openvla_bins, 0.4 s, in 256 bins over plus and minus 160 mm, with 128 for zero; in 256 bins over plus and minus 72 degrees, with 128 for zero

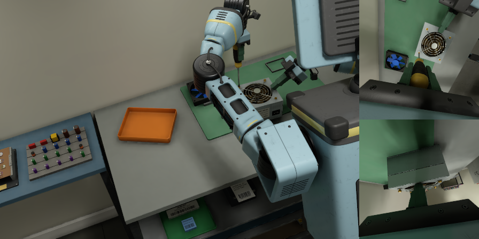R 375 -132 1634, -70 62 36, 24 68 -70, 0. L 221 -245 1554, 14 69 71, 32 65 -69, 31. Base. Camera 1235, -13 -69 -71

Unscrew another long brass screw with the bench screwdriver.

128 128 128 128 128 128 1 126 127 129 117 66 64 0 128 128 128
